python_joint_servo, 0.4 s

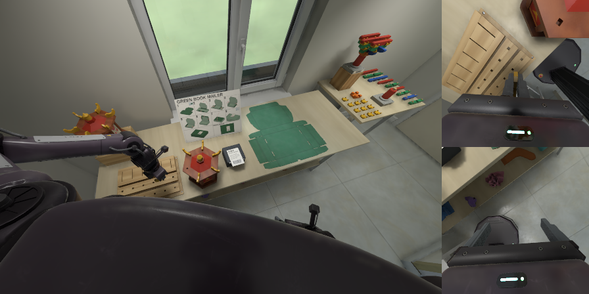R joints -60 5 10 132 -18 -51 17, 229 -259 189, 34 0 -94, 0 -100 0, 110. L joints 62 78 -107 110 -49 -20 -89, 305 358 173, 0 0 -100, -42 -91 0, 7. Torso joints 886. Base. Camera 118 17 874, 51 11 -85, 22 -98 0
right.servo_j([-1.039, 0.089, 0.174, 2.304, -0.307, -0.897, 0.304])
right.gripper.move(0.110)
left.servo_j([1.089, 1.355, -1.869, 1.926, -0.857, -0.340, -1.548])
left.gripper.move(0.007)
torso.move(0.886)
base.move(0.000, 0.000, 0.000)

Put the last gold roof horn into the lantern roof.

right.servo_j([-1.041, 0.090, 0.171, 2.304, -0.301, -0.895, 0.301])
left.servo_j([1.216, 1.097, -1.831, 1.915, -1.066, -0.337, -1.610])
left.gripper.move(0.000)
